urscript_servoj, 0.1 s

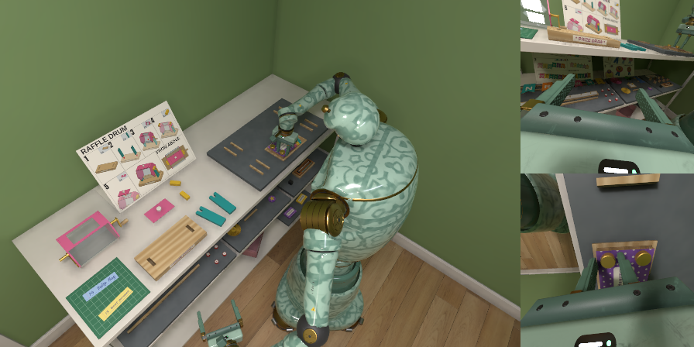R joints 93 56 -103 121 -129 91 -49, 404 -234 56, 0 1 -100, 100 -1 0, 36. L joints -25 43 22 61 -58 98 -156, 282 506 -25, 77 -64 -7, -64 -77 -4, 110. Torso joints 304. Base. Camera 10 786 1132, 29 -59 -75, -87 -49 4
servoj([1.6256, 0.9694, -1.8027, 2.1198, -2.2490, 1.5877, -0.8505]) # right
rq_move(171) # right
servoj([-0.4392, 0.7435, 0.3833, 1.0672, -1.0056, 1.7185, -2.7273]) # left
rq_move(0) # left
set_torso([0.304])
set_base([0.000, 0.000, 0.0000])

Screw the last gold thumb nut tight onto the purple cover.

servoj([1.6872, 0.9571, -1.8734, 2.1175, -2.2117, 1.5454, -1.3330]) # right
